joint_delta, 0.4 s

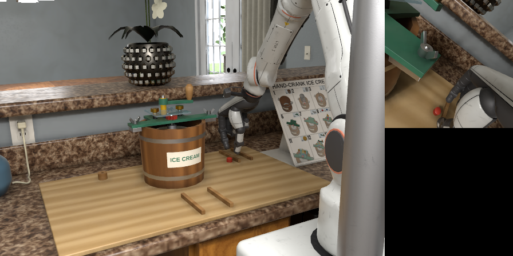R joints 17 24 104 29 22 -53, 698 -128 67, 0 0 -100, 100 2 0, 23, tips 21 35 177, 22 97 178, 9 62 106, -14 57 94, -30 55 85. Torso joints 572. Base. Camera -346 516 430, 88 -42 -24, -44 -90 -3

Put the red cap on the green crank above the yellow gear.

R501506503526490480501t500500500i500500500m500500500r500500499l500500499 B500500500
